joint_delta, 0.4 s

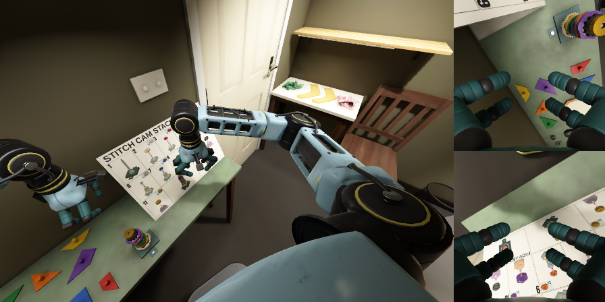R joints 71 37 -70 107 78 -102 -16, 444 -116 174, 0 0 -100, 14 99 0, 40, tips 19 -28 112, 19 28 112, -19 28 112, -19 -28 112. L joints 106 47 -111 103 -81 79 -132, 476 198 175, -1 0 -100, -100 8 1, 39, tips 19 28 112, 19 -28 112, -19 -27 112, -19 27 112. Torso joints 734. Base. Camera 123 -41 613, 58 -35 -74, -52 -85 0

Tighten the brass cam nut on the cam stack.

Rt500500500i500500500r500500500 L502497502486501502501501t500500500i500499500m500500500r500500500 B500500500
